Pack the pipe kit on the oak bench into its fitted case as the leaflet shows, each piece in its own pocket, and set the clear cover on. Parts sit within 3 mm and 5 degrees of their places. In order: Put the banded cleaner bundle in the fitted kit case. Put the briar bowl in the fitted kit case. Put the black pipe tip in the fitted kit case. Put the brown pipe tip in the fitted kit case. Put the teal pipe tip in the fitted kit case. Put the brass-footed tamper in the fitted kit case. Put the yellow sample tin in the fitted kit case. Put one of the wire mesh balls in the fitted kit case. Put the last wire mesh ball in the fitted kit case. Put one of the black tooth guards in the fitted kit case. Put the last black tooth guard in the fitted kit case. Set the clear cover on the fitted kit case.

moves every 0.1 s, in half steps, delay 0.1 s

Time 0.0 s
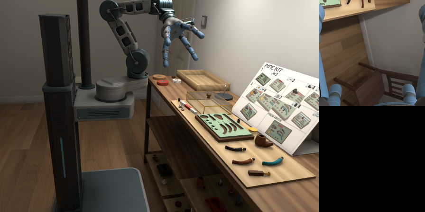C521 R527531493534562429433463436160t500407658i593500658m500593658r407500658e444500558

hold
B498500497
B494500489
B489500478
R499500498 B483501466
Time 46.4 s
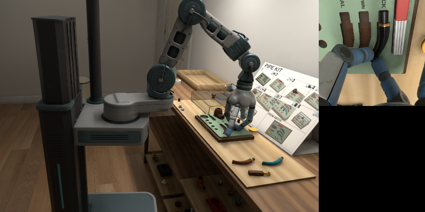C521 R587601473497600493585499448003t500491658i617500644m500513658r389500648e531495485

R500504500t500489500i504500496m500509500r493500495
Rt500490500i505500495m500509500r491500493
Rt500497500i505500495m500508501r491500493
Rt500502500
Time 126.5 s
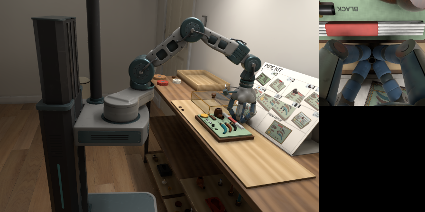C521 R601607505500600500548500587011t500485657i515500657m500516657r484500657e536512509

Ri498500499m500498499r501500499
hold
Rr501500500
Rm500499500
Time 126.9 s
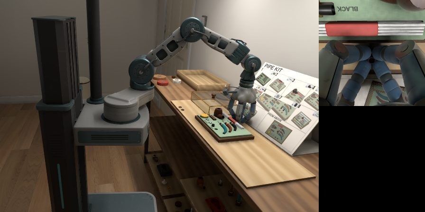C521 R601607505500600500548500587011t500485657i514500657m500515657r485500656e536512509

Rt500501499
Ri499500500
hold
R500496500
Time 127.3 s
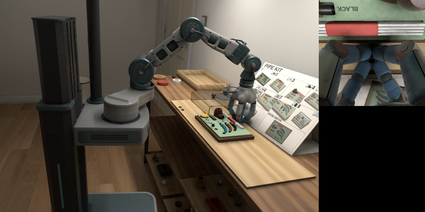C521 R601607505500600500548500587011t500485657i514500657m500515657r485500657e536512509

R500490500r501500499
R499472498
R492456492
R472442471r501500500
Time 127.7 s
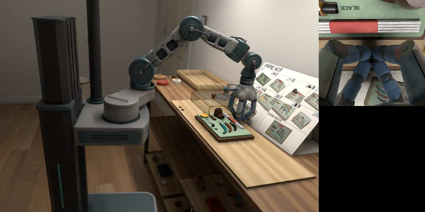C521 R601603504500600500548500587011t500485657i514500657m500515657r485500657e535511509

R447440449m500498499
R426458432
R417482423
R416496419
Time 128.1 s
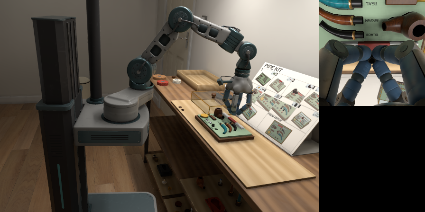C521 R589593493501600500548500587011t500485657i514500657m500515657r485500657e524503506

R417500421
R425502430
R437502443
R458510460
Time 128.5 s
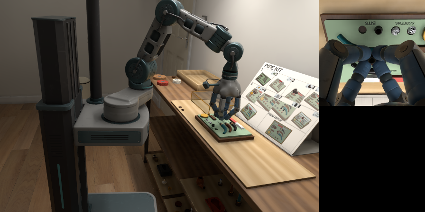C521 R572593477501600500548499587011t500485657i514500657m500515657r485500657e512497502

R476516476
R491514489
hold
hold
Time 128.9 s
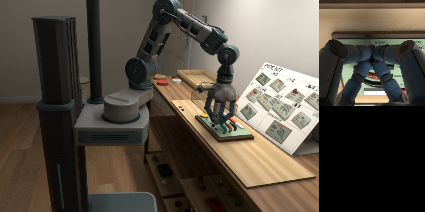C521 R567595473500600500548500588011t500485657i514500657m500515657r485500657e510497500

hold
R500506500
R500512500e504508498
R500516500e503514497
R502518499e507508497
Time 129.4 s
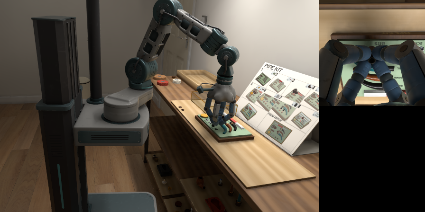C521 R567597473500600500548500588011t500485657i514500657m500515657r485500657e510497500

R500516500e507502497
R501516497
R498510501
R500508500
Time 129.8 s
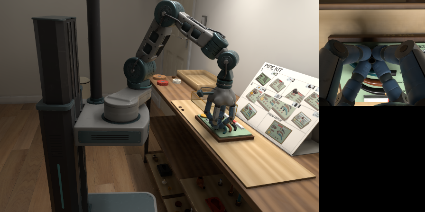C521 R568600473500600500548500587011t500485657i514500657m500515657r485500657e511499500

R500506500
R500504500i498500499
hold
hold
